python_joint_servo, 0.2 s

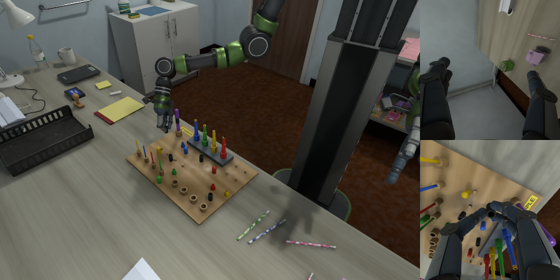R joints 46 14 68 39 -70 102, 467 -532 106, 0 0 -100, -93 -37 0, 6, tips 0 -13 145, 12 9 146, -12 10 147. L joints 0 -3 132 0 -110 0, 546 222 406, 86 0 -51, -51 0 -86, 126, tips 0 75 145, 12 -74 147, -12 -74 147. Torso joints 777. Base. Camera 1047 142 775, -60 -46 -65, -60 80 -1
right.servo_j([0.811, 0.252, 1.180, 0.688, -1.220, 1.774])
right.gripper.move(0.006)
right.move_thumb(0.000, -0.013, 0.145)
right.move_index(0.012, 0.009, 0.146)
right.move_middle(-0.012, 0.010, 0.147)
left.servo_j([0.005, -0.049, 2.309, 0.001, -1.923, -0.002])
left.gripper.move(0.126)
left.move_thumb(0.000, 0.075, 0.145)
left.move_index(0.012, -0.074, 0.147)
left.move_middle(-0.012, -0.074, 0.147)
torso.move(0.777)
base.move(0.000, 0.000, 0.000)

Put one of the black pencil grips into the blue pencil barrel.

right.servo_j([0.806, 0.183, 1.381, 0.656, -1.325, 1.869])
right.gripper.move(0.000)
right.move_thumb(0.000, -0.008, 0.143)
right.move_index(0.012, 0.006, 0.145)
right.move_middle(-0.012, 0.004, 0.145)
